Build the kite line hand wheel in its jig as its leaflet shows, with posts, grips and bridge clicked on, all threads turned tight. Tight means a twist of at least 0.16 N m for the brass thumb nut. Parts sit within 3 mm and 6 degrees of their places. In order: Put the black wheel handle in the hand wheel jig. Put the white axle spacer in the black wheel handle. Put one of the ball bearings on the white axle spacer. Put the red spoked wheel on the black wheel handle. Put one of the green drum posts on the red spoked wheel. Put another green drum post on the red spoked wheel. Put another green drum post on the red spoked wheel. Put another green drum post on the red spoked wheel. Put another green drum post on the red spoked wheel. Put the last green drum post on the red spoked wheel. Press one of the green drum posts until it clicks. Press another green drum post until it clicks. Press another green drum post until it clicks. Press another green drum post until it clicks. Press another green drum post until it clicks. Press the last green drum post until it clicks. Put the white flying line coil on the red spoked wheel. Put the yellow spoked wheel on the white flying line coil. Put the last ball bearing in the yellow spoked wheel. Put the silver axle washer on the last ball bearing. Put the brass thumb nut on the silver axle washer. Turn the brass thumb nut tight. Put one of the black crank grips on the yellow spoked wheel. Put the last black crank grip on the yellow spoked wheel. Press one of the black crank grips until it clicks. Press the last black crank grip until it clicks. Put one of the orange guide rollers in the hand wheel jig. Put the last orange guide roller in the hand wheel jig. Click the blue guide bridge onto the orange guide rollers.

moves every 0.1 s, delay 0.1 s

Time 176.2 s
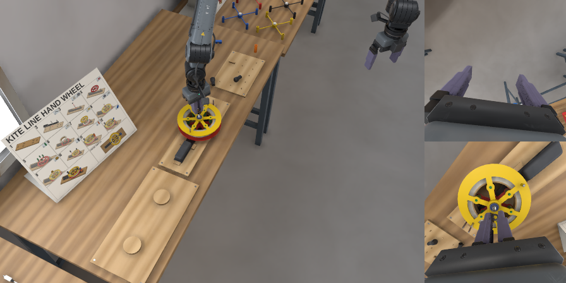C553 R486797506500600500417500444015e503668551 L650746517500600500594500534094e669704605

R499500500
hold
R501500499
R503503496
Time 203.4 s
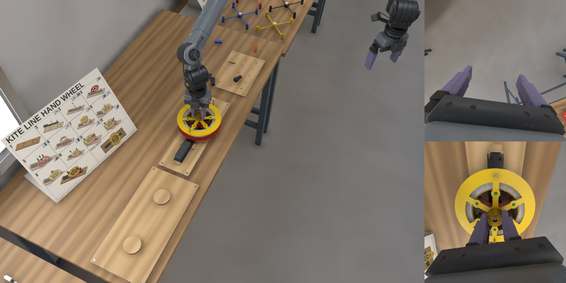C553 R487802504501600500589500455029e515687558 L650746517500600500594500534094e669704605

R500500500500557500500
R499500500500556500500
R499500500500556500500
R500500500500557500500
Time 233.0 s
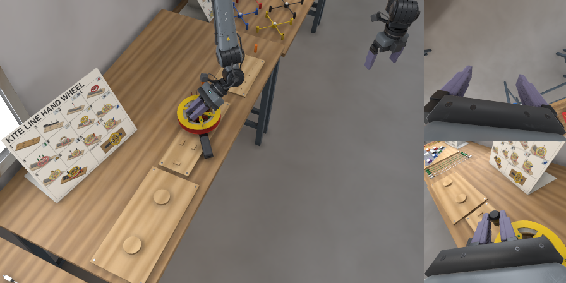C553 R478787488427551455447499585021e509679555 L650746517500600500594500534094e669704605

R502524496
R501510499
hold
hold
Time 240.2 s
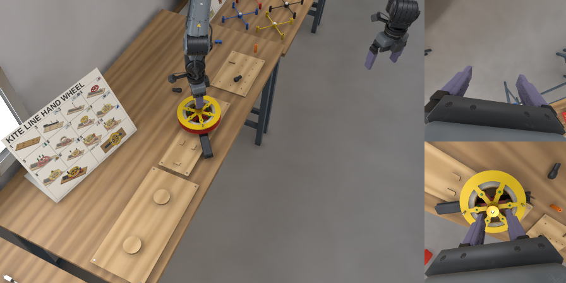C553 R486791512501600504479496598044e497663555 L650746517500600500594500534094e669704605

hold
hold
R499512500
R499524499499499499500
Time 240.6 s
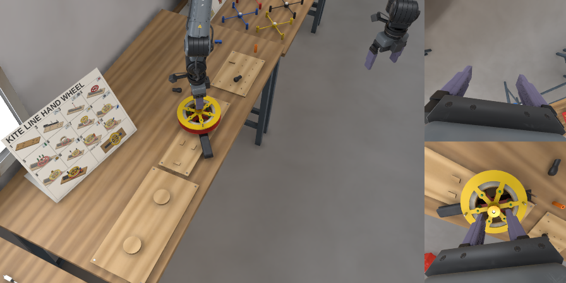C553 R486792512501600504479496598044e499665554 L650746517500600500594500534094e669704605

R501523499
R500515499
R499508499
hold
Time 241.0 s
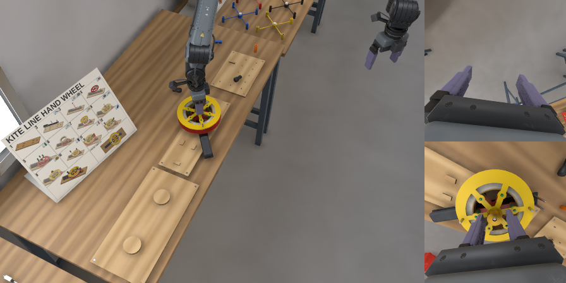C553 R486800512502600504478497598044e505673553 L650746517500600500594500534094e669704605

hold
R499499500500500501460
R500500500500500500460
R501500500500500500460
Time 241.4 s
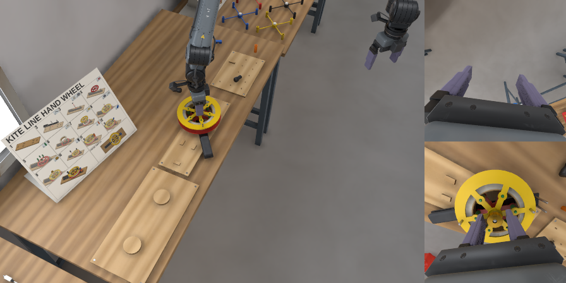C553 R486801512501600504478497598044e505673553 L650746517500600500594500534094e669704605

hold
R500500500500500500467
R499500500
hold
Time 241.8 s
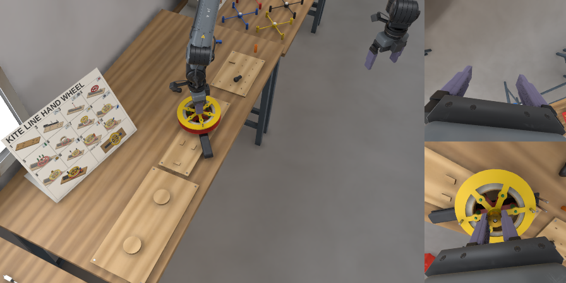C553 R486801512501600504478497598027e505673553 L650746517500600500594500534094e669704605

hold
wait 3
R499495500499500501500
R500490500497501501500
R499488497497506501500
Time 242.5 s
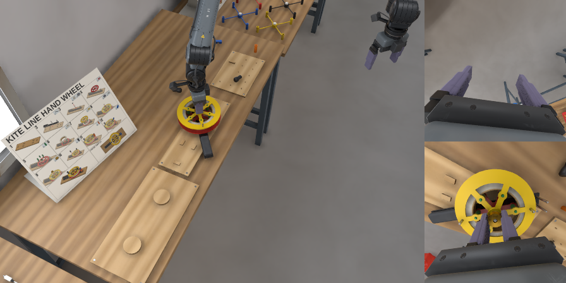C553 R487800512501600503479498598027e502670554 L650746517500600500594500534094e669704605

R499489495498511500500
R501494493498514500500
R500498493499515500500
R501499493500516500500
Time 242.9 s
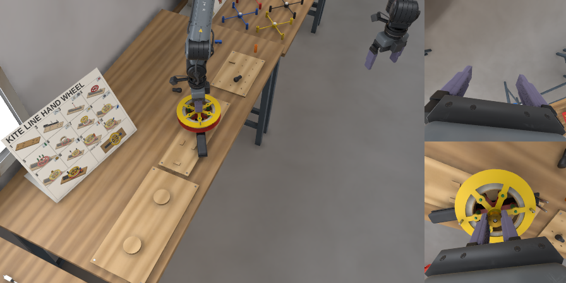C553 R486797510500600500496500600027e500669555 L650746517500600500594500534094e669704605

R501499492500516500500
R500499493499516500500
R500499494499516500500
R499499493500516500500
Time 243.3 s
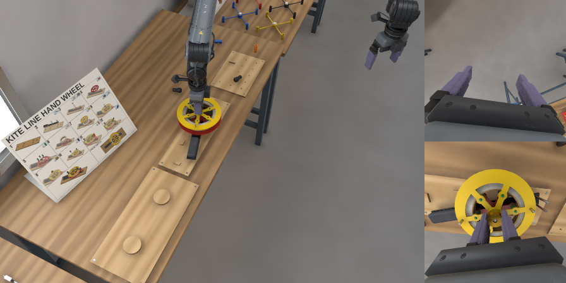C553 R487797507500600499521501598027e503671554 L650746517500600500594500534094e669704605

R500500492500515500500
R501503494499512500500
R500505497499508500500
R500504499
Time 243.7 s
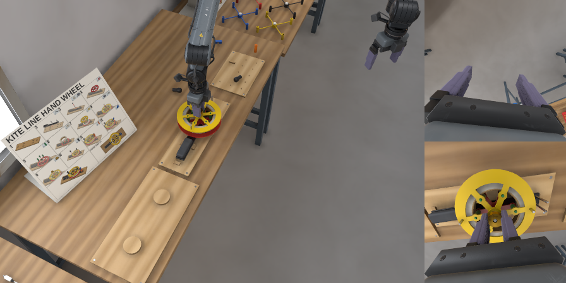C553 R487798505500600499540501591027e507674553 L650746517500600500594500534094e669704605

hold
R499499499
hold
hold
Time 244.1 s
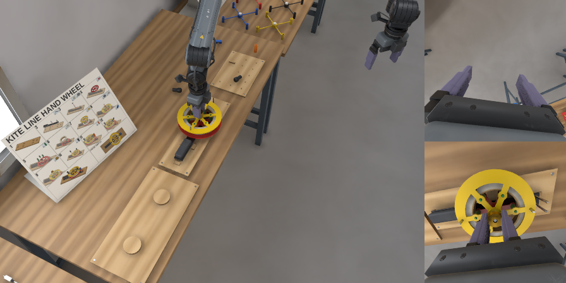C553 R487799505500600499542501591027e507675552 L650746517500600500594500534094e669704605

R501498499503500504500
R502497498505500508500
R503497497505500509500
R503498499505500508500
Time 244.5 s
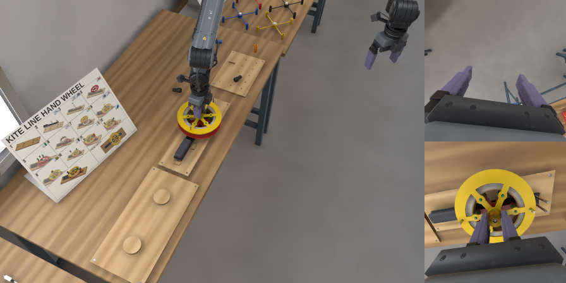C553 R488798504493600504542499591027e510675549 L650746517500600500594500534094e669704605

R504500499505500507500
R504502497504499507500
R503502497502499505500
R500502499
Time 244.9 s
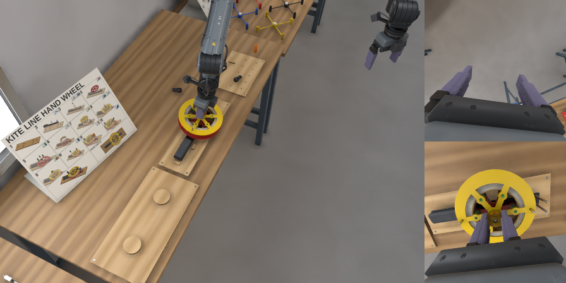C553 R490799504482598511541498591027e518678545 L650746517500600500594500534094e669704605

R498501498
R500500495
R502500495499500501500
R502501498
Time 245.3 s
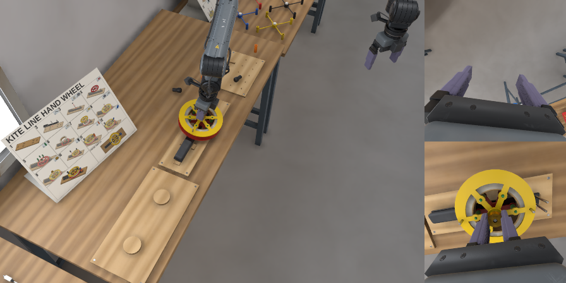C553 R490800503481598511541498591027e521679544 L650746517500600500594500534094e669704605

R501502499498500501500
R501502499498501500500
R500500499498500498500
R499499498498500497500
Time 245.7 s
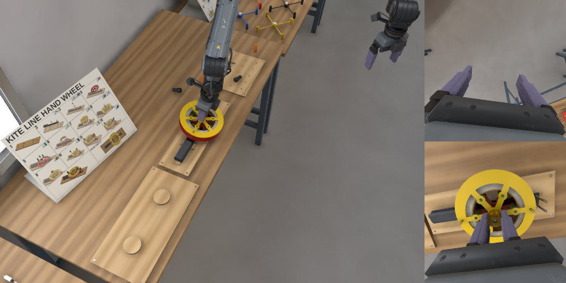C553 R490801503481598509542500591027e519679545 L650746517500600500594500534094e669704605

R499500499497501496500
R499500499497501495500
R498500499497500494500
R497501500497500494500
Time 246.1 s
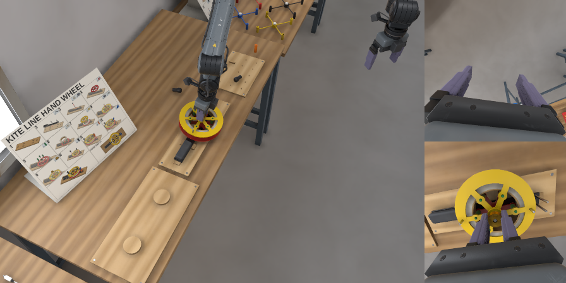C553 R489801503487599506543500591027e516678547 L650746517500600500594500534094e669704605

R497501500496500494500
R497501501496500494500
R496501501497500494500
R496501501498500496500
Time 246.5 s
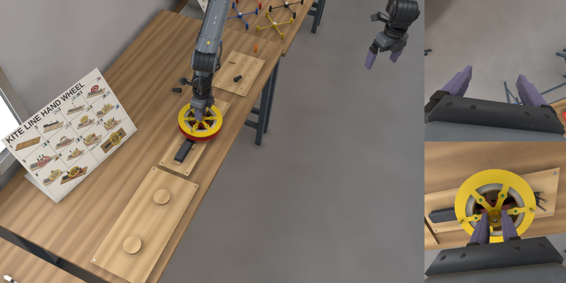C553 R488802504496600501542500591027e514678549 L650746517500600500594500534094e669704605

R497501501499500498500
hold
hold
hold
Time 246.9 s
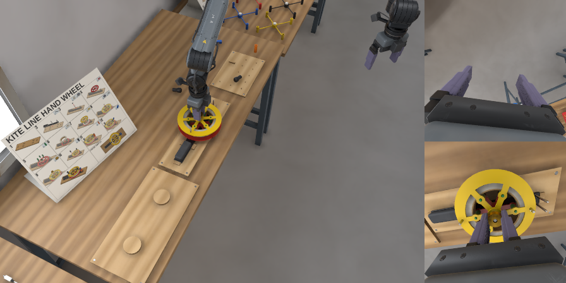C553 R487802504500600500543500591027e514679550 L650746517500600500594500534094e669704605

R499501500500519501500
R499501499500538501500
R500501499500547500500e516506492
R500500499500549500500e515505492
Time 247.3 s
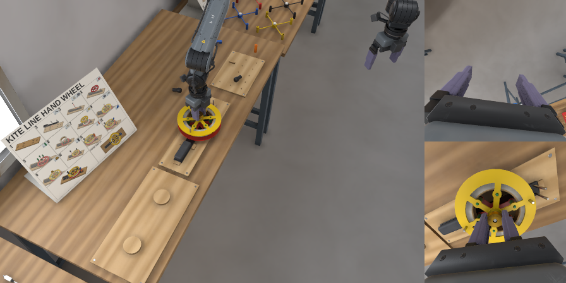C553 R487802504500600500577500564030e517680548 L650746517500600500594500534094e669704605

R500500499500548500500e509503495
R499500500500544500500e504501497
R499500500500527501500e502500498
Re501500499
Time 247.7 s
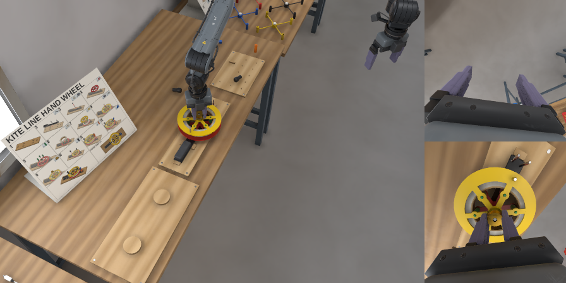C553 R487802504500600500599500511029e520681547 L650746517500600500594500534094e669704605

R500500500500503500500e500500499
Re500500499
Re500500499
Re512503495
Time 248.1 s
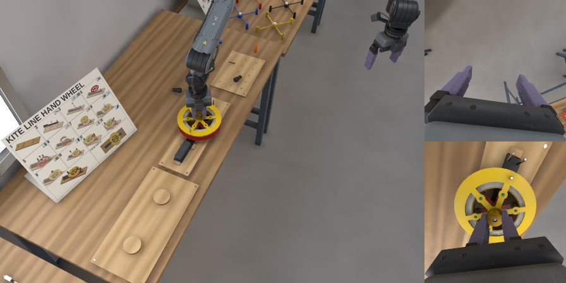C553 R487802504500600500600500509029e520681547 L650746517500600500594500534094e669704605

hold
R500502500501501500511
Re500501500
hold
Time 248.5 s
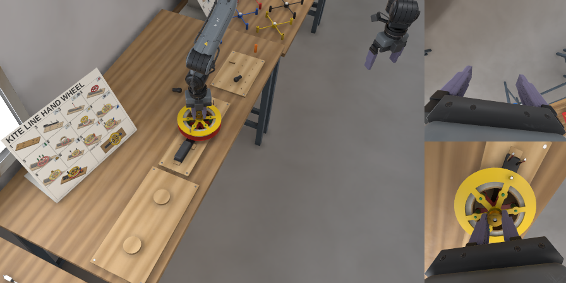C553 R487802504500600501600500509029e523682545 L650746517500600500594500534094e669704605

R500501501
hold
hold
R501500501
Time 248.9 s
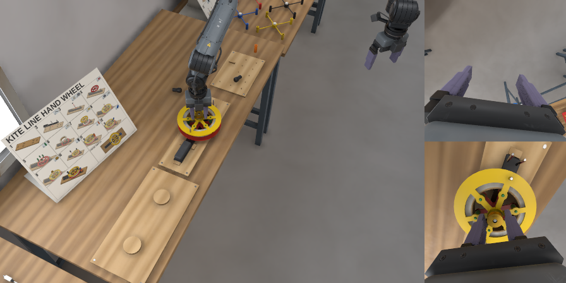C553 R487803504500600501600500509040e523682546 L650746517500600500594500534094e669704605

R503500505500501500500e486498508
R501494503e472493516
R496486498500499500500e468490518
R496484495e475491515
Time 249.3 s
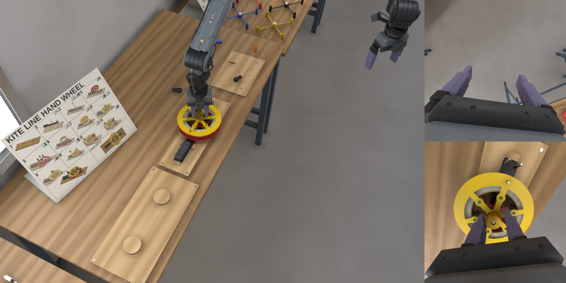C553 R487800505499600501600500508040e514679551 L650746517500600500594500534094e669704605

R500487498e481493513
R501489500500500500500e485493511
R499489502501499500500
R494491513504491501500
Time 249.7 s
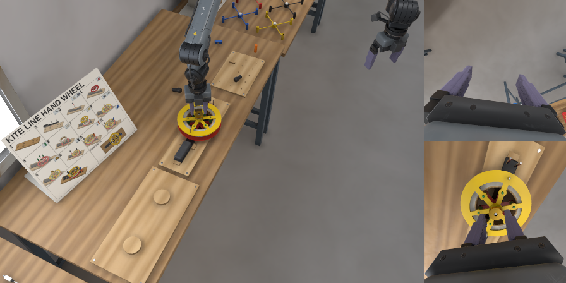C553 R487795504499600502600500510040e507676556 L650746517500600500594500534094e669704605

R487494527509482502495
R484502535512477503500
R483509535512475503500
R484512536512475505500
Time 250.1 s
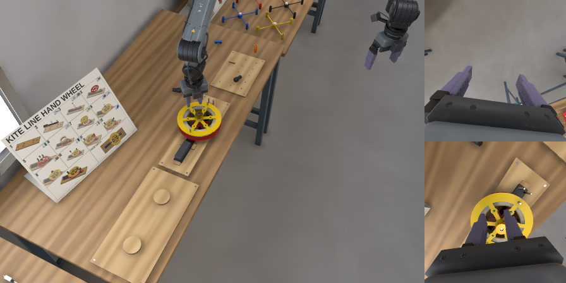C553 R480795518492598516591500541035e505675556 L650746517500600500594500534094e669704605

R483512536511475507500
R482513536510475508500
R482513536510475508500
R482513536509475509500
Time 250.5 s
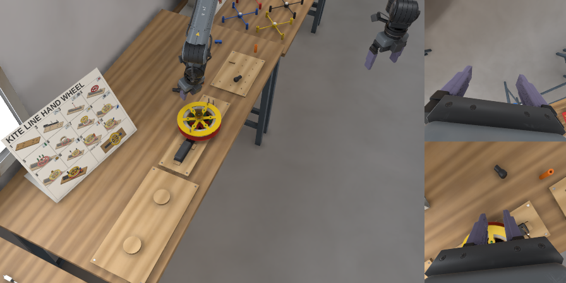C553 R472801534474593525569500572035e504677560 L650746517500600500594500534094e669704605

R482512536508476510500
R482512537507476511500
R483512535505475511500
R486511531504478510500
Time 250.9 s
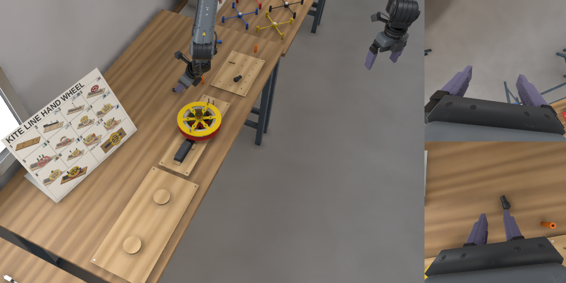C553 R464806550450585520537500593035e501678566 L650746517500600500594500534094e669704605

R488509525502483509500
R493506514501490505500
R498504505
hold
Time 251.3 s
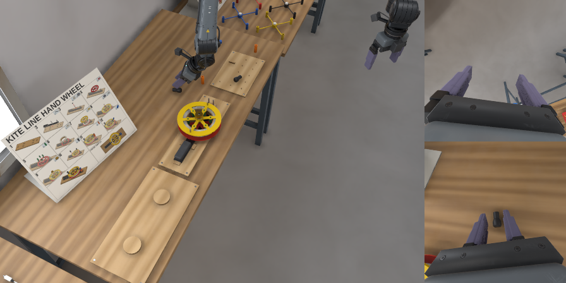C553 R461809557441580513521500598035e501680570 L650746517500600500594500534094e669704605

hold
hold
hold
R500513499500502500500
R501525499499504499500
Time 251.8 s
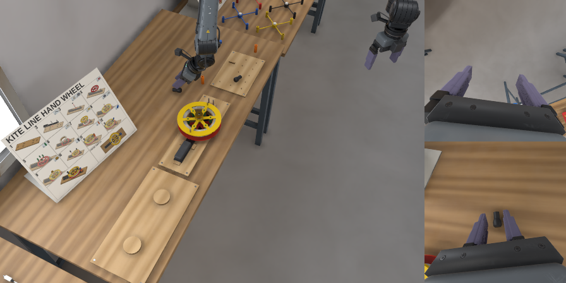C553 R460811556441580514522500597035e504683570 L650746517500600500594500534094e669704605

R504526500
R501518500
R499509500500500500500
hold
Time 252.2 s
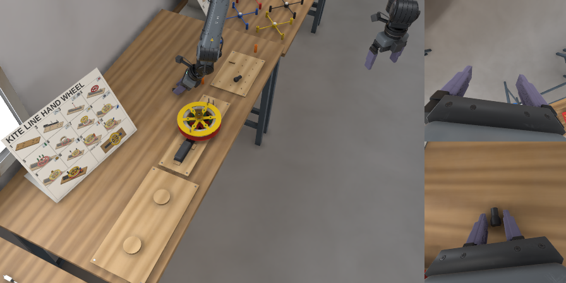C553 R461820557442580515525500597035e516692570 L650746517500600500594500534094e669704605

hold
R499500500500500500465
R500500500
hold
